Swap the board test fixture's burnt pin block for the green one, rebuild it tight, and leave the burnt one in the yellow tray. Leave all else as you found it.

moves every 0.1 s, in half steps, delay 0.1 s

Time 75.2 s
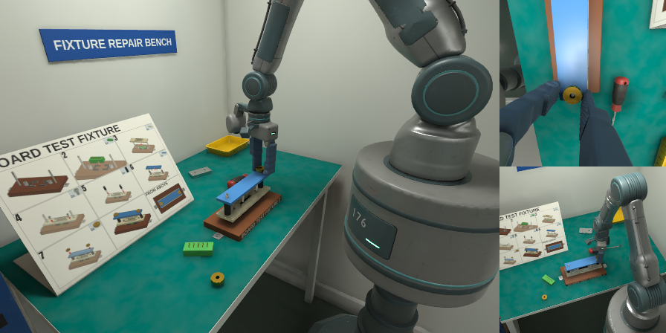C525 R507599447500600499454500589038e543449426

R514498498500604500500
R510498494501582498500
R506498494500552498500
R502498496500524500500
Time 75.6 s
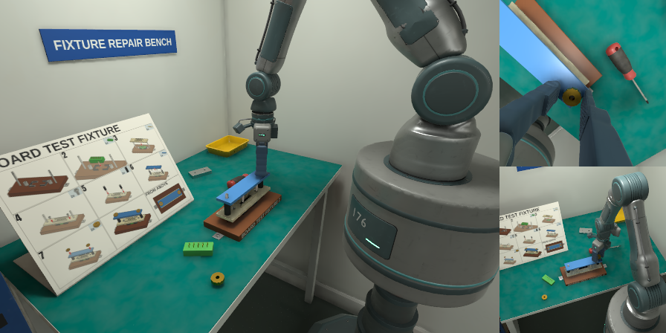C525 R509599446500600500513500599038e543449425

hold
hold
R504498497500498500487
hold
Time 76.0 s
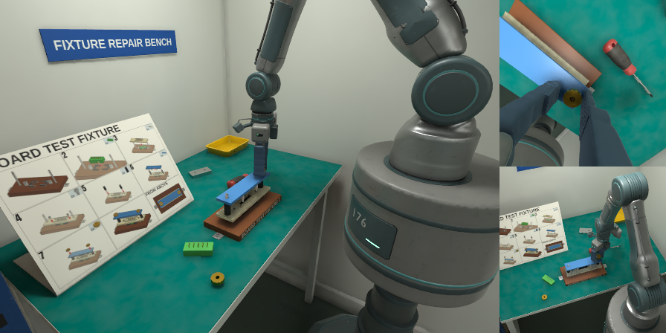C525 R509599446500600500516500599038e543449425

hold
hold
R502498500500496500500
R498498500500476500500
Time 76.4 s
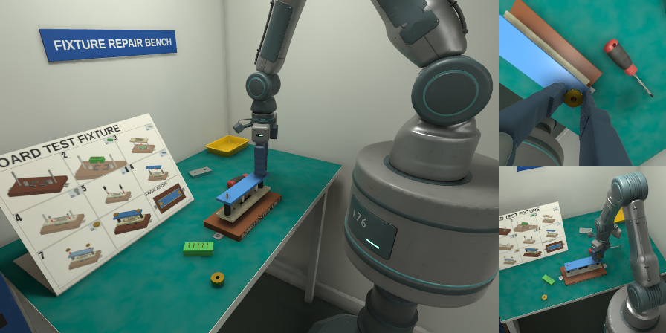C525 R509599446500600500515500599029e543449425

R492498499500450500500
R487498495500420502500
R486498492500396502500
R486496489502384502500
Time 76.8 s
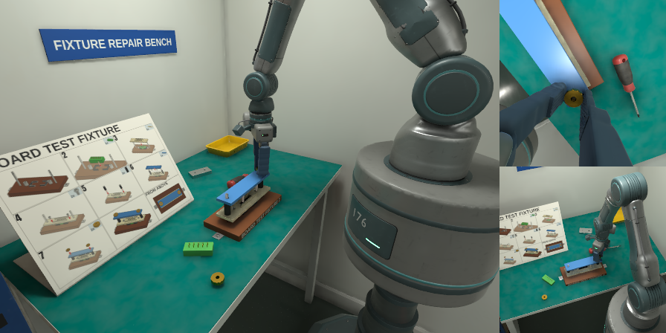C525 R507599446501600500463501593029e542449425

R489496485501380503500
R492496483501382503500
R498496480500382500500
R503496482500380500500
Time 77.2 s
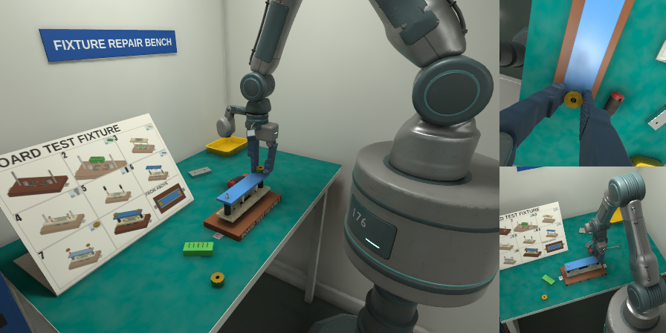C525 R504599443500600501405500532028e541449423

R506498481500380500500
R510498483500382500500
R514496483500382498500
R517496487499382497500
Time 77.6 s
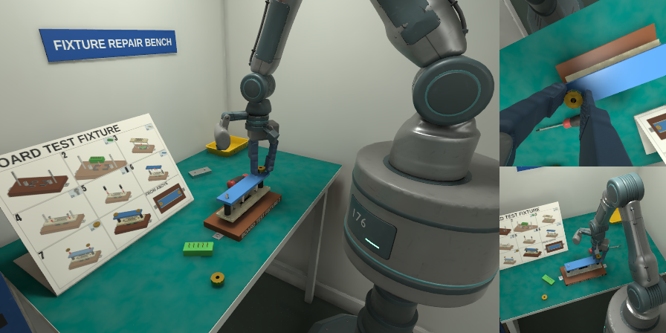C525 R505599440500600501414500449028e541448421

R520496489498382499500
R521496492499382499500
R524498495500382497500
R524496501501382497500
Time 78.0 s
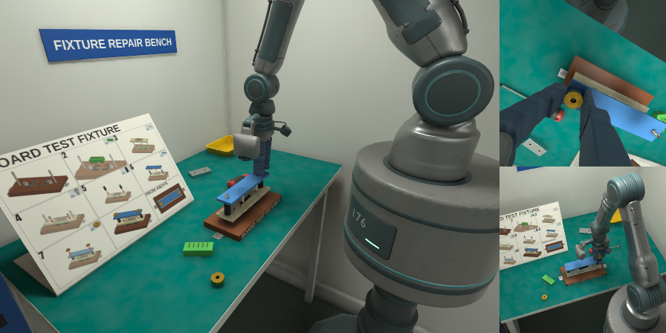C525 R508599439499600500482500402028e542447421

R523496504500382498500
R522496509500382498500
R518498511502382499500
R515498514503382499500
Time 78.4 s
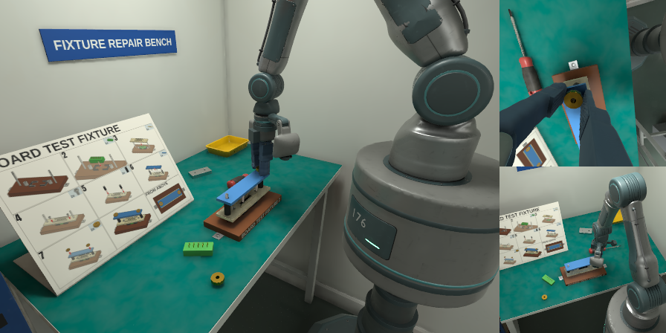C525 R511599440499600500563500422028e544447422

R512498514501382498500
R508496517502382499500
R504496518503382501500
R502498516504382501500
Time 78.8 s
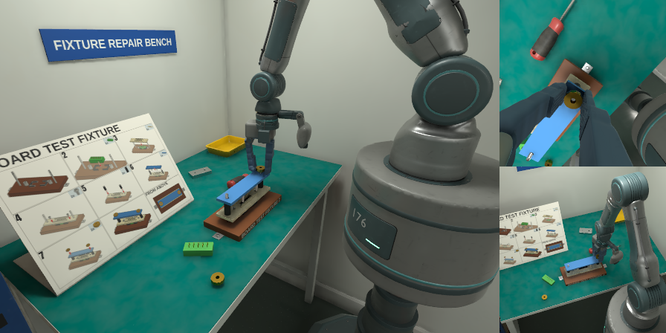C525 R512599443500600499600500497028e544447424

R500498512504386500500
R501498508502406500500
R503498503500430500509
R504498500502462501500
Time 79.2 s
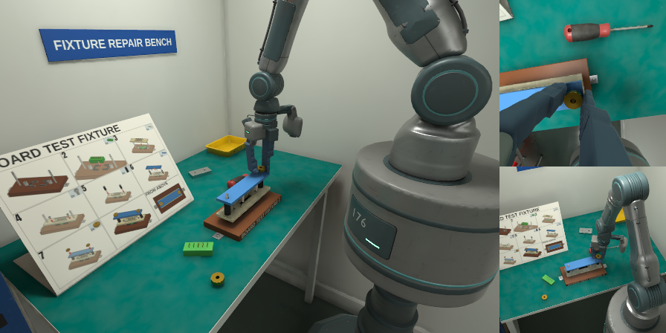C525 R510599445500600499579501561028e544448425

R507498498503486500500
hold
R503496500500504500500
R507498495500524500500
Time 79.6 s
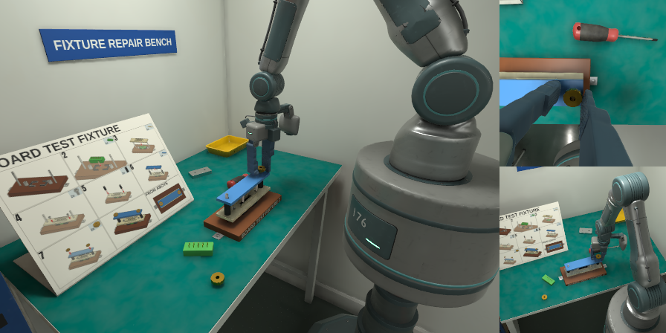C525 R511599445500600500576500565037e544447425

R513498490500550500500
R512498484500582500500
R506496482499606502500
R498496482499616502500
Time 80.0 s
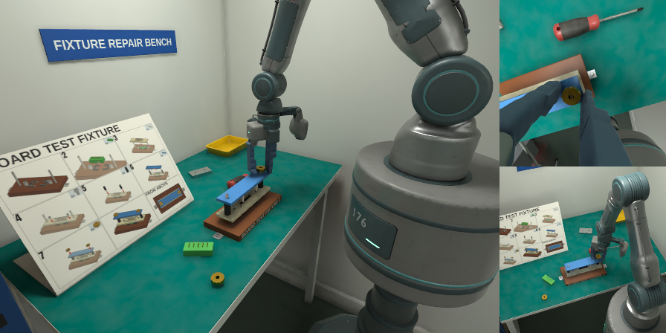C525 R513599442500600500599500517037e545447423

R497498481498618500500
R493498482498618500500
R490498486498618501500
R488498490498618501500
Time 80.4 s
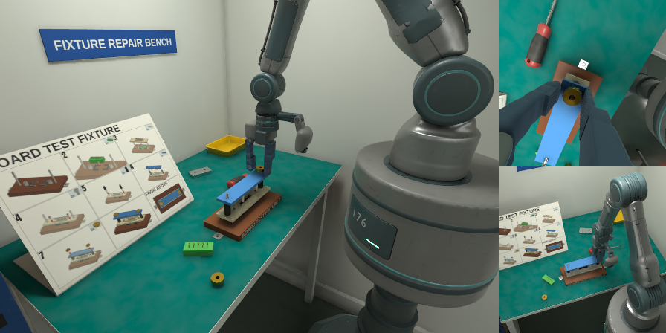C525 R511599439500600500578500437037e543447421

R488498492498620501500
R485496496500620500500
R485496499498618499500
R485498503498618501500
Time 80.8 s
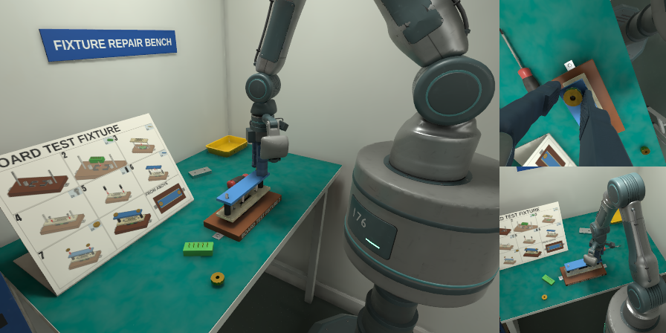C525 R507599438501600500502500400037e542447420

R486498506500618502500
R489498508500618500500
R491498510498618501500
R493498515498618501500
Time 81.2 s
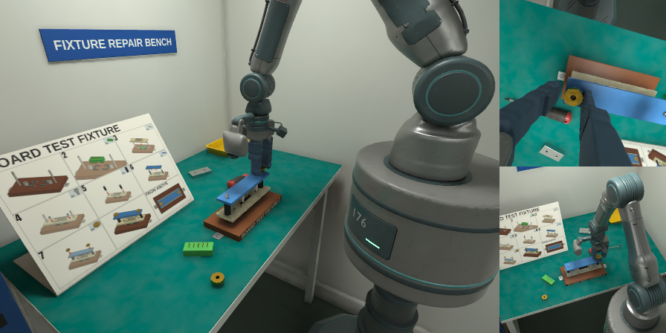C525 R504599440501600500426500433037e541449421

R498496517500618500500
R502496517500618500500
R505498516502618501500
R509498515502618500500
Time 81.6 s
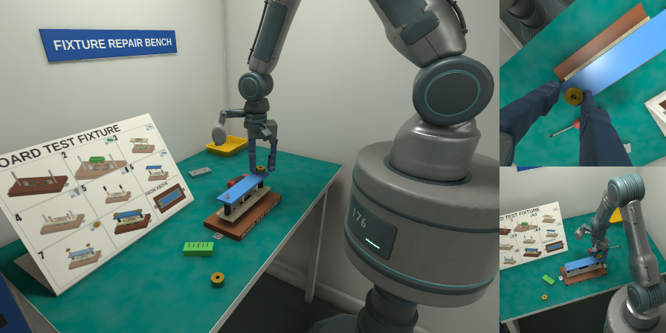C525 R504599444501600500401501513037e541449423

R512498513500618500500
R515496512501618502500
R517496508501618502500
R516496504500618500500
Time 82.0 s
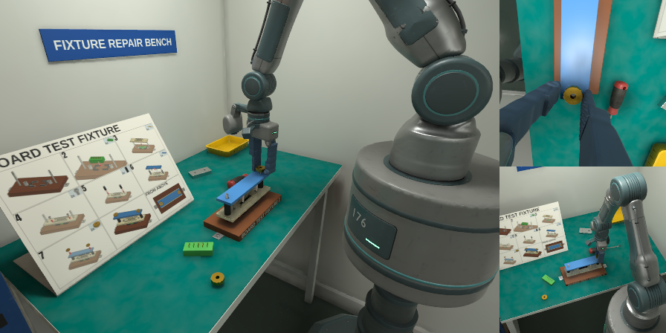C525 R507599446500600500445500583037e543449425

R516498501498614499500
R512498496500594500500
R509498493500568500500
R504498494500536500500
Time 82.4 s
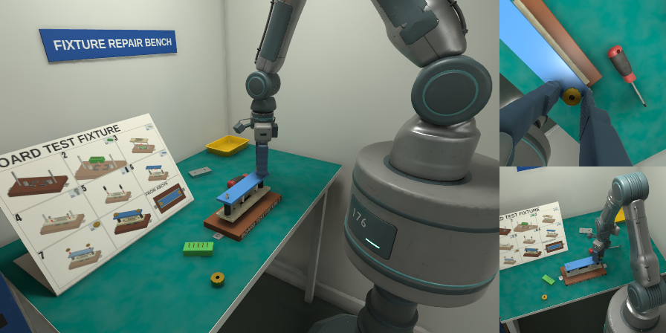C525 R509599446500600500510500599037e544448425

hold
R502498500500502500500
hold
R502498500500500500488
hold
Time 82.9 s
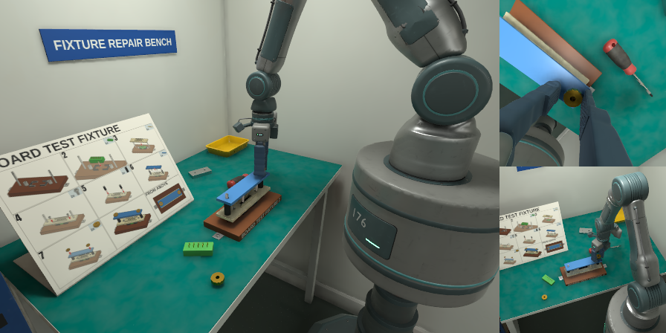C525 R509599446500600500516500599037e543448425

hold
hold
R502496500
hold
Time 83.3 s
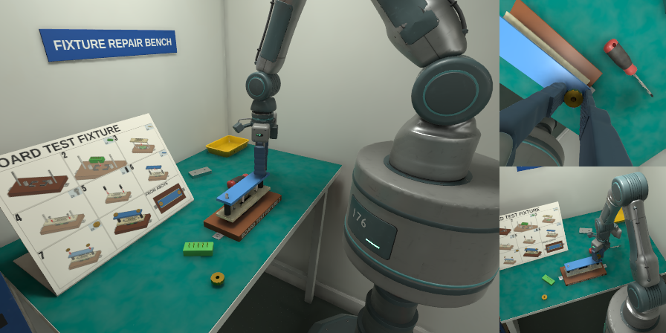C525 R509599446500600499516501599029e543448425

R502496500502496500500
R496496501502476500500
R492496499500450500500
R488496497500418502500
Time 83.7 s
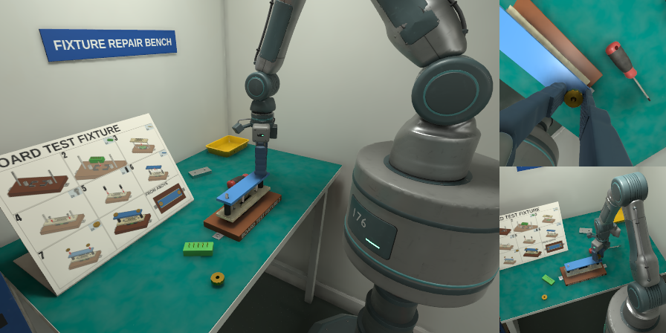C525 R508599446501600500498500600029e543449425

R484496494500396502500
R486496489500384502500
R489496485501382503500
R492496483501380503500
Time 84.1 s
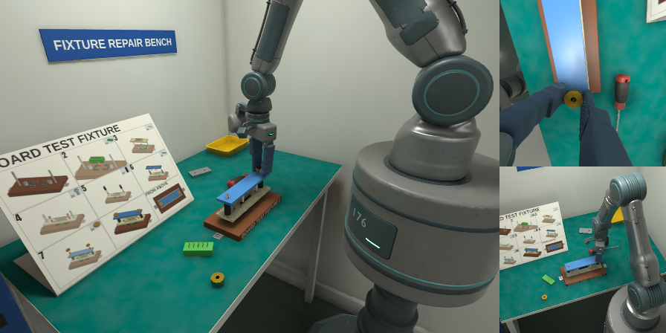C525 R505599445501600500428500569029e542449424

R496496482500380500500
R503496482500382500500
R506496481500382500500
R510496483500382500500
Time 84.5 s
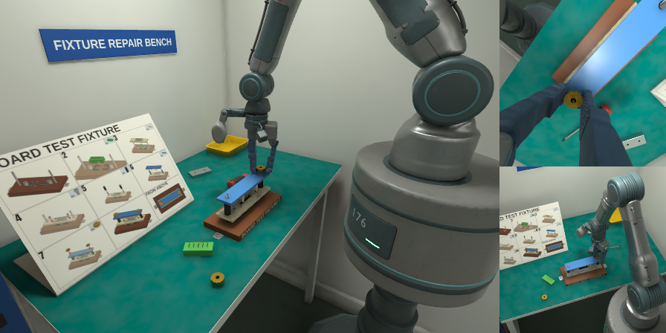C525 R504599442500600501401500490028e541449422

R514496483498380500500
R517496487498380499500
R520496489499382497500
R521496492501382499500
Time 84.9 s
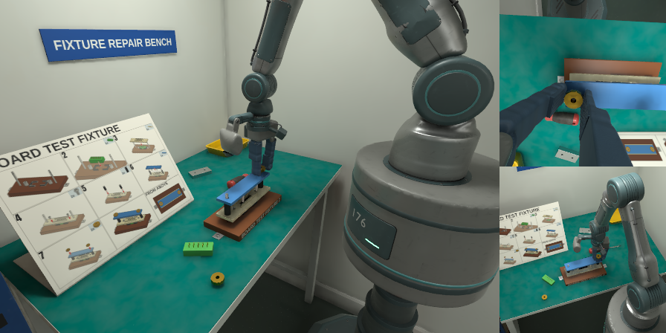C525 R506599439500600501443500418028e542448421

R522496497499382498500
R522496500499382498500
R521498504500382498500
R520498509502382498500
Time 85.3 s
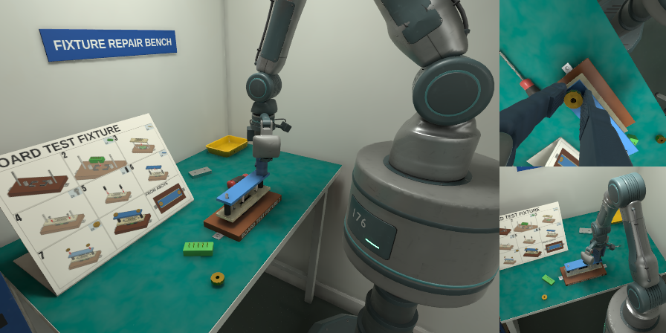C525 R509599439499600500525500403028e543447421

R518498511502382499500
R513496513501382498500
R511496514501382498500
R508498517502382499500
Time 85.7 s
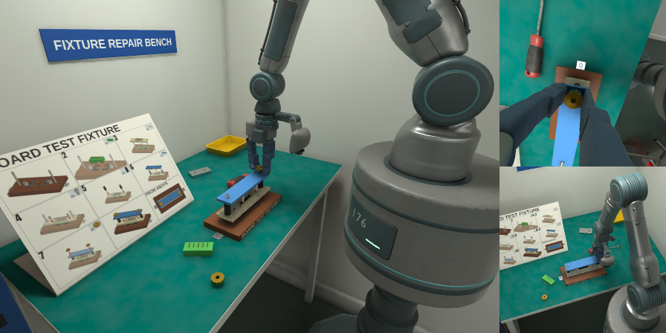C525 R511599441500600499590500456028e544447423

R504498518503384501500
R502496516502384500500
R498496514502386500500
R499496508502406500500
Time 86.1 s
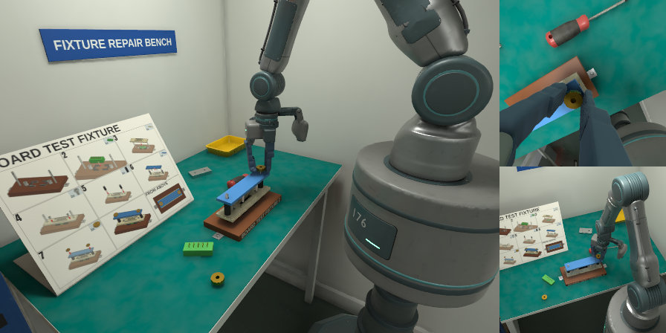C525 R511599444500600499592500538028e544447424

R500496504502432501500
R503494502502462501500
R506490499
hold
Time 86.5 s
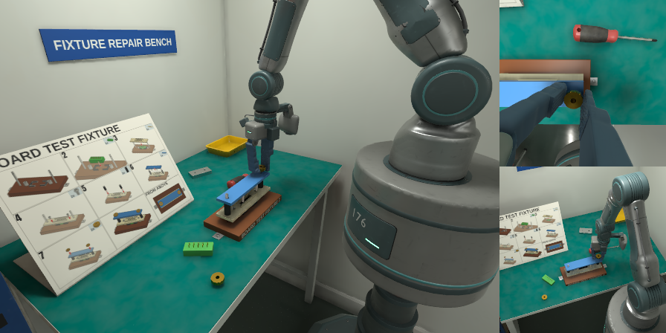C525 R510598445500600500575500566028e545447424

hold
hold
R504478498
R503462500498502499500
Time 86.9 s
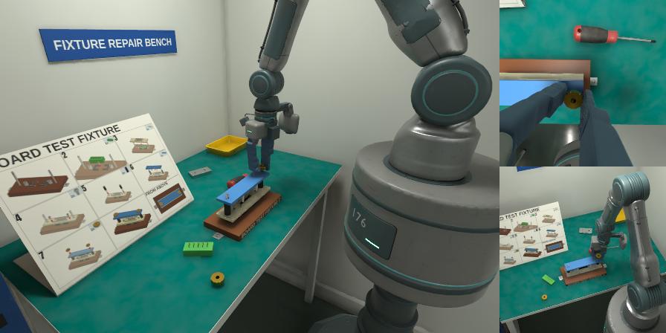C525 R511597445500600500575500566028e546446424

R489462506500512500500
R473476516500526500500
R452498528500540500500
R436514538500552500500
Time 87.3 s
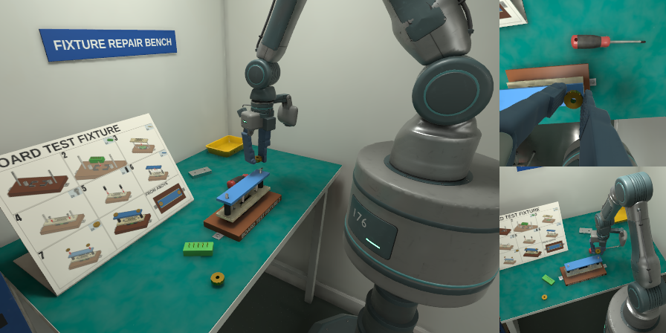C525 R505592448500600500585500552028e547445423

R418526546500568500500
R406532553500580500500
R400534556499584502500
R400534557500582502500
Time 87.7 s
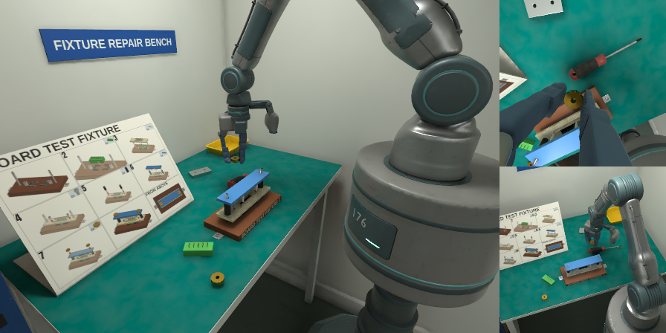C525 R486599459501600500600499501028e534458430

R410532552500576502500
R424534544500564502500
R441540534501550502500
R456548525501538502500
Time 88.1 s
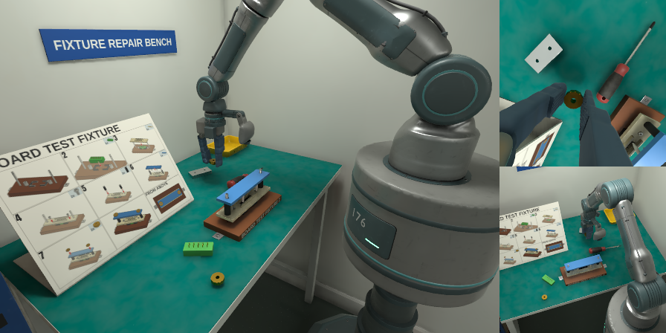C525 R469607469501600500589499455028e525472436

R473560514502524504500
R490566506
R500552500501502502500
R502532499
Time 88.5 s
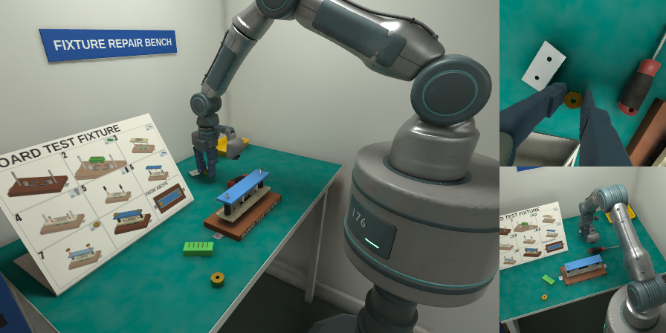C525 R466620471501600500584499445028e519483439

R502518499
R503514498501500502516
hold
R503500498
